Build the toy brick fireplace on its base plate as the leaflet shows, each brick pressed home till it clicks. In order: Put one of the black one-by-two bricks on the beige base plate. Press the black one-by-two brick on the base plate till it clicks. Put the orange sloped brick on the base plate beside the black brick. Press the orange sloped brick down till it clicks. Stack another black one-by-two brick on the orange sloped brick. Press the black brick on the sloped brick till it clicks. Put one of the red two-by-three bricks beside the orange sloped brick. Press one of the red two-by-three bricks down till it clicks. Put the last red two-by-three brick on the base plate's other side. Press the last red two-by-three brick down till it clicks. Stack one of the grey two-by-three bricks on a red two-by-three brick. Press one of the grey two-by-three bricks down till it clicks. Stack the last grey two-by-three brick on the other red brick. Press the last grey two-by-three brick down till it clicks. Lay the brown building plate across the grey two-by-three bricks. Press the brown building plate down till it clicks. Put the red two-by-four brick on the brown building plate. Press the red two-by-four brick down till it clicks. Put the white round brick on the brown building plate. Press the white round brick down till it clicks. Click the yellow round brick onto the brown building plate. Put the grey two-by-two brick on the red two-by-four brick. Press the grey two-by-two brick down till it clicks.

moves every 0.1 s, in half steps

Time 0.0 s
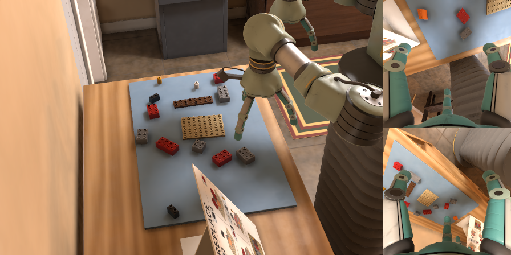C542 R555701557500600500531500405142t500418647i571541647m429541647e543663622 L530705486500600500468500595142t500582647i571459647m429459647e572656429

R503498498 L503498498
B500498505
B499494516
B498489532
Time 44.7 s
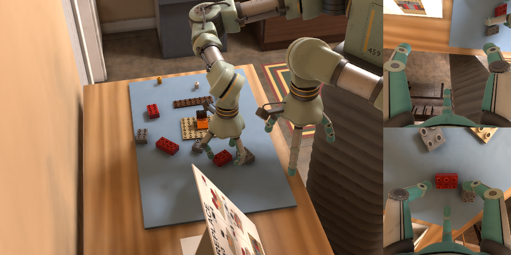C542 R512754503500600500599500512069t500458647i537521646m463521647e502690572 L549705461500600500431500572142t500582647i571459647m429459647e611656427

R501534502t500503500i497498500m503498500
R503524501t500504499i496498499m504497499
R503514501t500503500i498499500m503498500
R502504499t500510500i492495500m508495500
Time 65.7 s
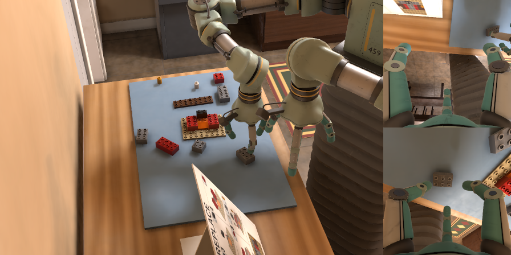C542 R528749512500600501490499599069t500457646i537521646m463521647e501683577 L549705461500600500431500572142t500582647i571459647m429459647e611656427

R523516484
R512508493
R506500499500502500500
hold
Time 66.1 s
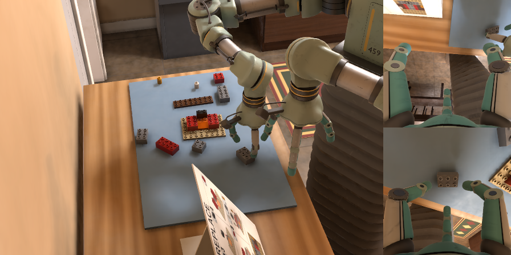C542 R530751511500600500495500600069t500457646i537521646m463521647e502686575 L549705461500600500431500572142t500582647i571459647m429459647e611656427

R502498499
R502498499
hold
hold
R503510501
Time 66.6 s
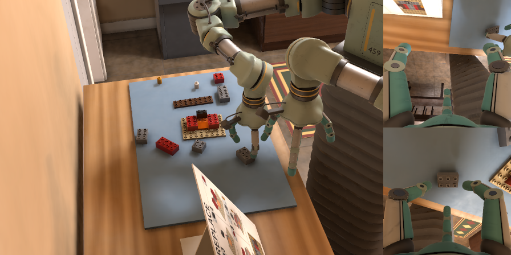C542 R530751510500600500495500600069t500457646i537521646m463521647e502686574 L549705461500600500431500572142t500582647i571459647m429459647e611656427

R501524502
R501534502
R500534500t500503500i497499500m503498500
R502524499i496498499m504498499
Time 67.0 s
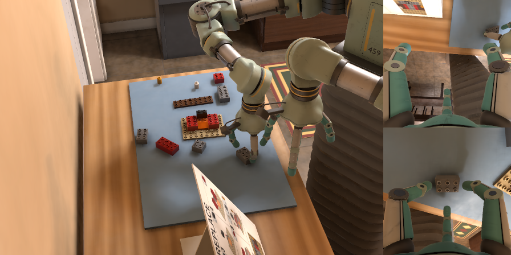C542 R529757510500600500495500600067t500459647i536521646m464521647e502689575 L549705461500600500431500572142t500582647i571459647m429459647e611656427

R503514501t500503500i497499500m503499500
R503506501t500510500i492495500m508495500
Rt500503500i497498500m503498500
Rt500506499i493496499m508495499
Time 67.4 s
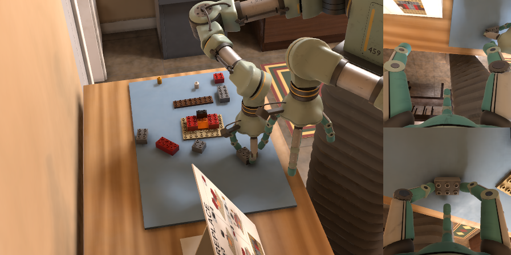C542 R529758511500600500495500600055t500464647i531518646m470517646e502690575 L549705461500600500431500572142t500582647i571459647m429459647e611656427

Rt500499500i501500500m504498500
Rt500504499i497498499m503498499
Rt500507499i494496499m504498499
hold
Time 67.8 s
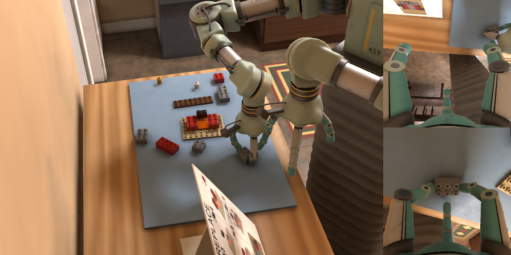C542 R529759511500600500495500600049t500467646i529519646m475515645e502690575 L549705461500600500431500572142t500582647i571459647m429459647e611656427

Ri493494499m504498499
Ri494493498
R503496501
R501484502
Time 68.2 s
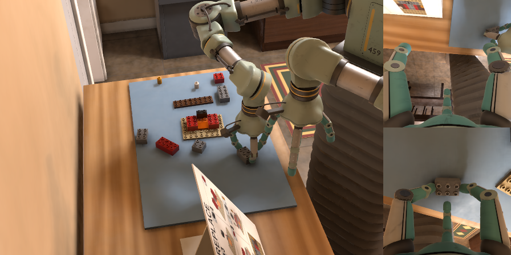C542 R529758511500600500495500600046t500467647i528519646m478513645e502690575 L549705461500600500431500572142t500582647i571459647m429459647e611656427

R500470507500502500500
R489460525500510500500
R475462549500520500500
R461468576500530500500
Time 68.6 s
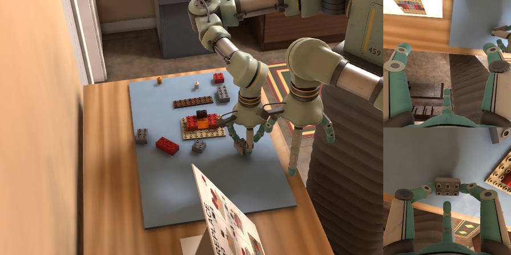C542 R526753515500600500502500600046t500467647i528519646m478513645e502687579 L549705461500600500431500572142t500582647i571459647m429459647e611656427

R448472595500536500500t500506498i496492498
R443474605501540502500
R440476608501542502500
R445480601501540502500
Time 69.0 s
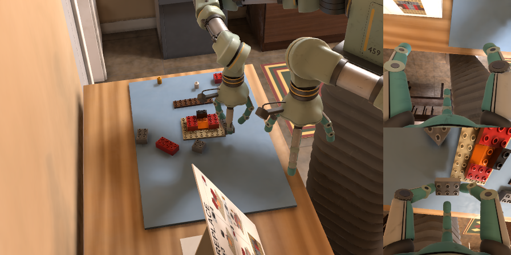C542 R516749533500600500526500597046t500467646i529518646m478513645e504683599 L549705461500600500431500572142t500582647i571459647m429459647e611656427

R452488588500536500500
R464498565500528500500
R476508546502520499500
R488508523
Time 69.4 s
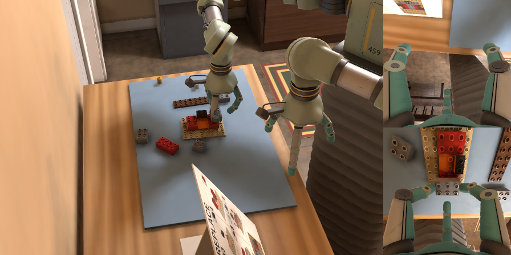C542 R509749544500600500541500591046t500467646i529518646m478513645e509681613 L549705461500600500431500572142t500582647i571459647m429459647e611656427

hold
R501500502
hold
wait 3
R497498499499498503500
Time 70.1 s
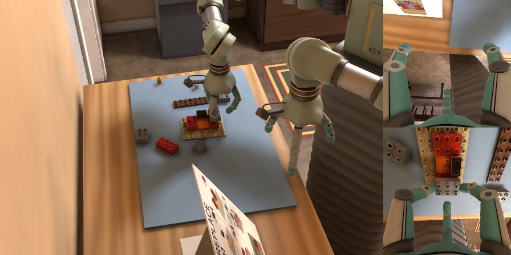C542 R509750545500600500542500591046t500467646i529518646m478513645e510681614 L549705461500600500431500572142t500582647i571459647m429459647e611656427

R495500499
R495502499
R497502499500498500500
R502504499
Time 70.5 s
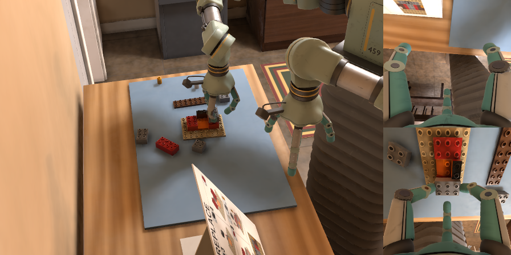C542 R508750545499600500541500591046t500467646i529518646m478513645e509681614 L549705461500600500431500572142t500582647i571459647m429459647e611656427

R503504501
R503506501
R503504501
hold
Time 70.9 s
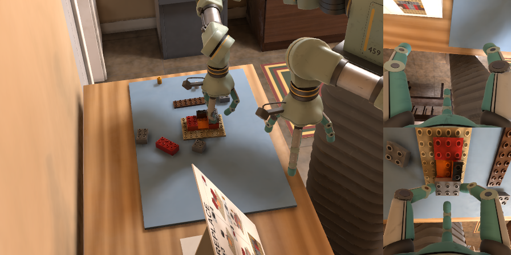C542 R508751545499600500540500592046t500467646i529518646m478513645e510681614 L549705461500600500431500572142t500582647i571459647m429459647e611656427

hold
R503502501t500504499i496494499
Rt500501500i499498500
Rt500499500i501500500m499500500
Rt500498500i502501500m498501500
R503498501t500497500i503502500m496502500
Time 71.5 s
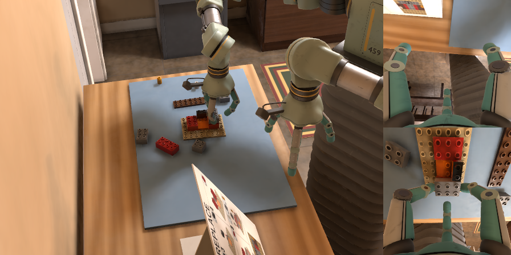C542 R508752545499600500540500592049t500465646i530519646m477513645e510682614 L549705461500600500431500572142t500582647i571459647m429459647e611656427

R503494501t500496500i504502500m496503500
R504482500t500494500i505502500m491506501
R504470500t500496500i503501500m491505501
R503460498m492504501
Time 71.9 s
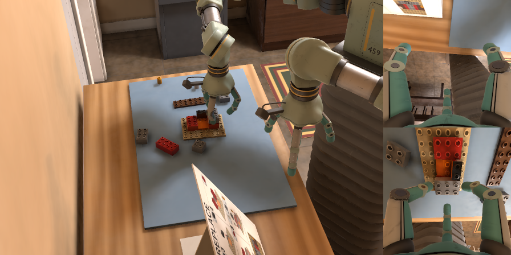C542 R508750545499600500540500592062t500460646i535521646m469518645e510681614 L549705461500600500431500572142t500582647i571459647m429459647e611656427

R502462499500498500500t500504500i497497500m503498501
R495472499500490500500t500512500i490494500m509495501
R486486499500482500500i490494500
R479496500500474500500t500512500i490494500m510494500
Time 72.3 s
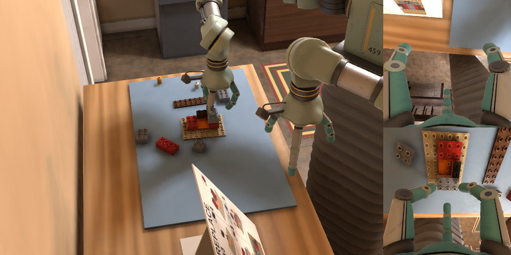C542 R507745545500600500536500593047t500469646i528516646m474515647e509679615 L549705461500600500431500572142t500582647i571459647m429459647e611656427

R478500499500472500500t500512500i490494500m510494500
R486500499500480500500t500511500i490494500m511494500
Rt500512500i490494500m511494500
Rt500505500i490494500m505497500
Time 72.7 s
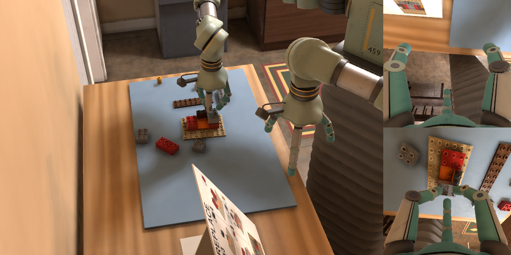C542 R503746544500600500524500597020t500482647i517510647m485509647e509679614 L549705461500600500431500572142t500582647i571459647m429459647e611656427

R504498500t500505500i496497500m505497500
Rt500504500i496497500
Rt500507497i492496495m510494495
Rt500502500i498499500m501499500
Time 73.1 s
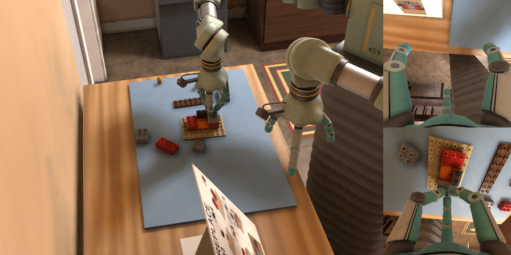C542 R504746544500600500524500597006t500489646i510506646m491505646e509679614 L549705461500600500431500572142t500582647i571459647m429459647e611656427

Rt500503500i497499500m503498500
R503500501i499500502m501499502
R503504501t500504501i497498501m503498501
R503510501t500504500i496498500m504498500
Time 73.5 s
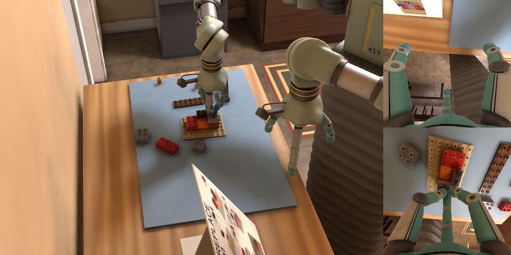C542 R504747544500600500524500597001t500491647i508505647m493504647e509679614 L549705461500600500431500572142t500582647i571459647m429459647e611656427

R504514500t500503500i497498500m502499499
R504518500t500504498i494496497m507496497
R503526501t500504498m507496497
R503534501
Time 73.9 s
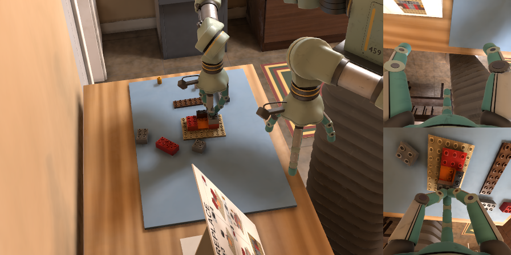C542 R504748544499600500524501597000t500492647i507503647m495503647e509680614 L550705461500600500431500572142t500582647i571459647m429459647e611656427

R500536500
R500538500
Ri495498498m504497498
hold
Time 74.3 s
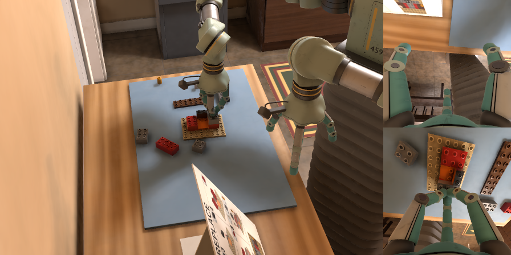C542 R504749544499600499524501597000t500492647i507502646m496503646e509680614 L550705461500600500431500572142t500582647i571459647m429459647e610656428

Ri496499499
Rm503496499
R498532501i497499499
R498518501
R496502500502498499500t500503498
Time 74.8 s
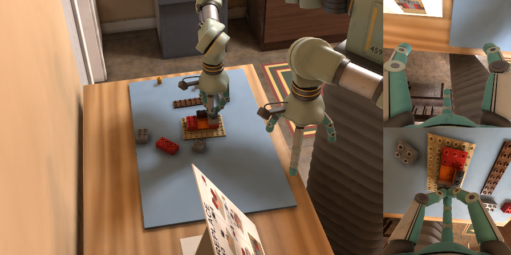C542 R504749544499600500524501597000t500492647i507502645m495504645e509680614 L550705461500600500431500572142t500582647i571459647m429459647e610656428

R485480497501494502500i498499500m502496500
R469462495501488502500m502496499
R445460488501478506500t500494500i506503501m494502501
R423472482501468509500t500478501i521512502m478511502
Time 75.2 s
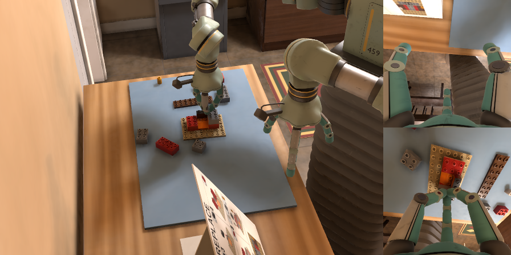C542 R499745543499600500518500598001t500490647i508503646m493503646e509678613 L549705461500600500431500572142t500582647i571459647m429459647e611656427

R399490477502460511500t500469500i529517501m471516501
R381502474502454511500i526516500m472516500e478490446
R373506472504452511500t500484499m483510499e478490441
R370508471505450513500t500493499i507505499m492505499e478494434
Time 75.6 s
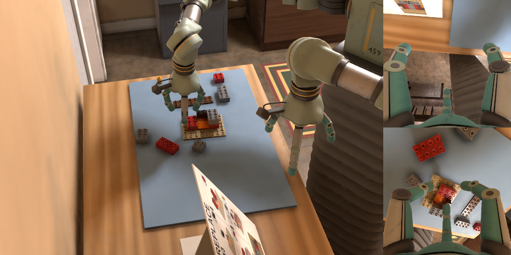C542 R480745539493600500493499600065t500460647i536520647m464519647e506677605 L549705461500600500431500572142t500582647i571459647m429459647e611656427

R373506472505450513500
R378506473505452513500
R390508478505456513500i499500500m500501500
R406510481504464511500m501500500
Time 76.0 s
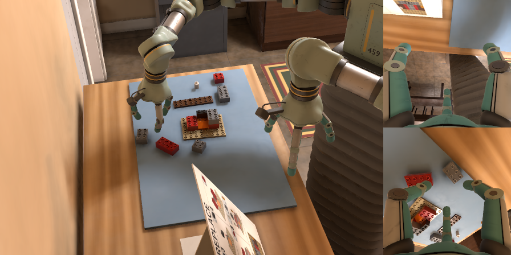C542 R458747534487599501465495594071t500457646i539522647m462521647e502677594 L549705461500600500431500572142t500582647i571459647m429459647e611656427

R431516484505472509500
R454520488503482505500m501500500
R476516495502490503500
hold
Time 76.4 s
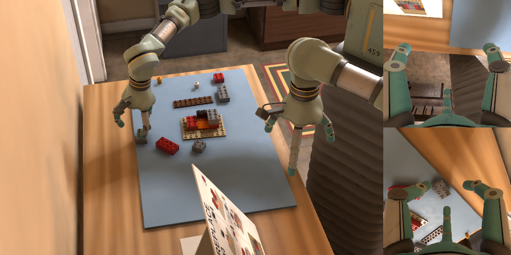C542 R447750532483599501453491588071t500457646i538521647m462521647e501679586 L549705461500600500431500572142t500582647i571459647m429459647e611656427

R500498500499498503500
R504496500
hold
hold
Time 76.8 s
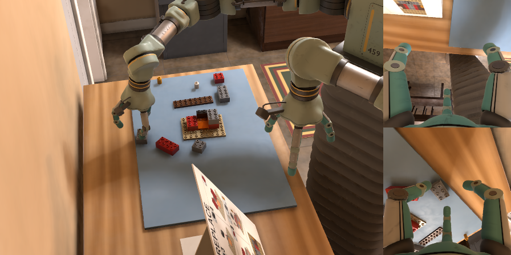C542 R447750532482598500453491588071t500457646i538521647m462521647e501679586 L549705461500600500431500572142t500582647i571459647m429459647e611656427

hold
R503510501
R503522501
R503532501
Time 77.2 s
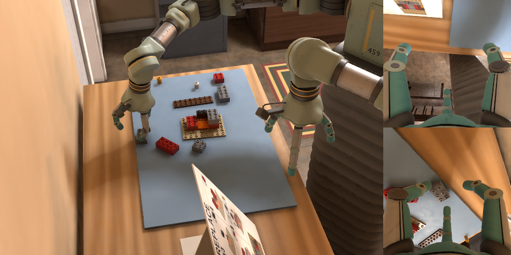C542 R447753532482598500453491588071t500457646i538521647m462521647e501680586 L549705461500600500431500572142t500582647i571459647m429459647e611656427

R503534501t500504500i496498500m504498500
R503524501t500503500i496498499m505498499
R503514501i497499500m503499500
Rt500509500i492495500m508495500
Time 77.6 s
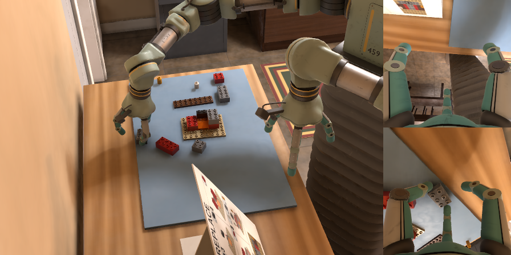C542 R446757532482598500453491588063t500460647i534520646m466520647e502683585 L549705461500600500431500572142t500582647i571459647m429459647e611656427

R503500501t500510500i492495500m504497500
Rt500505500i496498500m504497500
R504498500i499500500m501499500
Rt500503499i497498499m506496498
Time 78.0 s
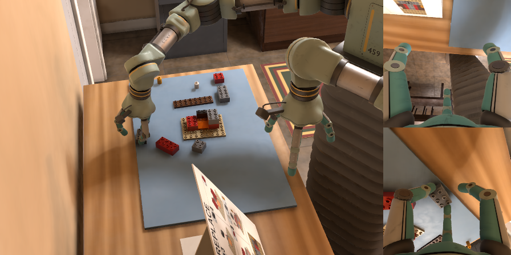C542 R446758532482598500453491588053t500466647i529517647m469518647e502683585 L549705461500600500431500572142t500582647i571459647m429459647e611656427

Rt500506498i494496498m509494497
hold
Rt500506498i495498498
Ri498499500m505493499
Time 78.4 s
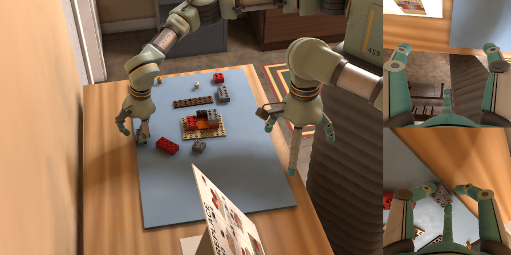C542 R447758532482598500453491588046t500467646i522513644m472519646e502683585 L549705461500600500431500572142t500582647i571459647m429459647e611656427

R503494501t500506499
R505482501m505492498
R511468503
R530460508500498500500
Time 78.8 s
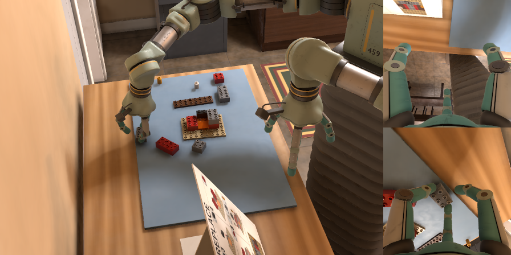C542 R447755532482598500453491588046t500467647i522513645m472519646e502682585 L549705461500600500431500572142t500582647i571459647m429459647e611656427

R555462515500494500500
R580466523500492500500
R602470529500490500500m504491498
R616474532500490500500
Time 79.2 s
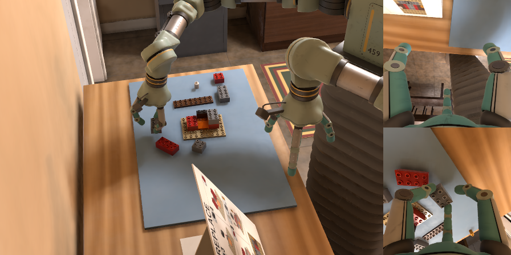C542 R460750536482598499448491585046t500466647i522513645m472518646e503678596 L549705461500600500431500572142t500582647i571459647m429459647e611656427

R619476533502490499500
R612482530501490497500
R597488525501492497500
R574498520499494498500
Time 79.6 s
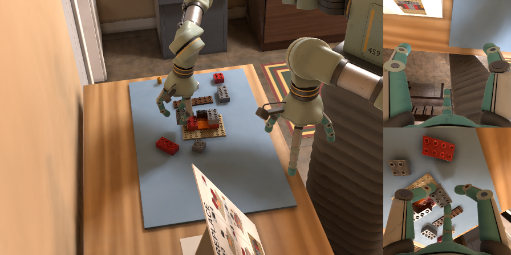C542 R478747541482598498444491582046t500466647i522513645m471518646e507676608 L549705461500600500431500572142t500582647i571459647m429459647e611656427

R552506514500496500500
R530508508
hold
R504500500
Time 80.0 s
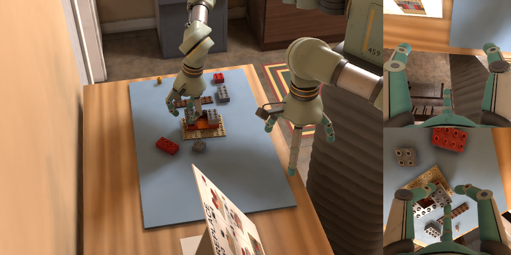C542 R483749542482598498443491582046t500466647i522513645m471518646e508677611 L549705461500600500431500572142t500582647i571459647m429459647e611656427

hold
hold
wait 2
R507498500
R513500502498500501500
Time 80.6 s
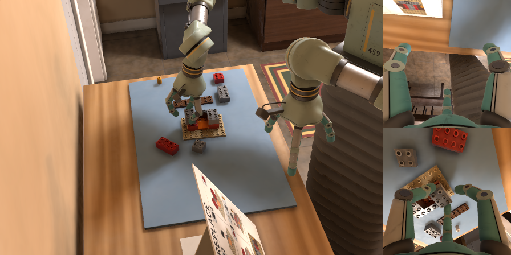C542 R483749542482598498443491582046t500466647i522513645m471518646e508677611 L549705461500600500431500572142t500582647i571459647m429459647e611656427

R513502502
R508502502498502501500
R503504501
R502504499
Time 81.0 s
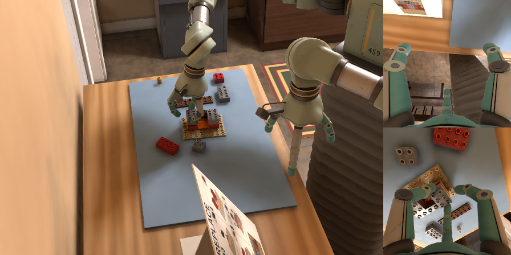C542 R484750543482598497443492582046t500466647i522513645m471518646e508677612 L549705461500600500431500572142t500582647i571459647m429459647e611656427

R502506499
hold
R503504501
hold
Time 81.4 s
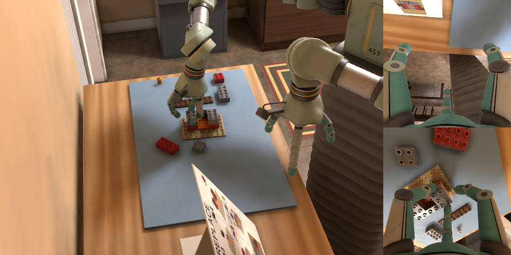C542 R484751543482598497443492582046t500467647i522513645m471518646e508678612 L549705461500600500431500572142t500582647i571459647m429459647e611656427

R503502501
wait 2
R503502501t500503499m502496499
R503504501t500501500m501500500
Rt500498500i501501500m499501500
R503500501t500497500i503502500m498501500
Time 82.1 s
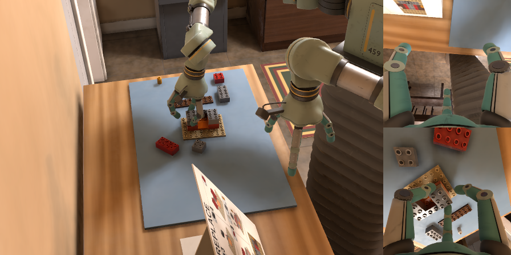C542 R484751542482598497443492582047t500466647i522513645m471519646e508678612 L549705461500600500431500572142t500582647i571459647m429459647e611656427

Rt500496500i504502500m496501500
R504490500t500493500i510506501m494502500
R504478500t500496500i510506501
R504466500500500500500m498500500
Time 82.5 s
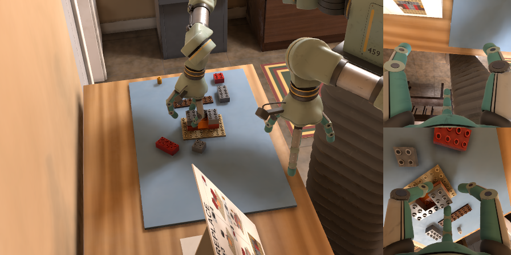C542 R484751543482598497443492582061t500459647i530518646m465521646e508678612 L549705461500600500431500572142t500582647i571459647m429459647e611656427

R510462501501504490500i505503501m499500500
R514468501502508480500
R519476501503514473500
R521486500502516471500t500504500i496498500m503498500
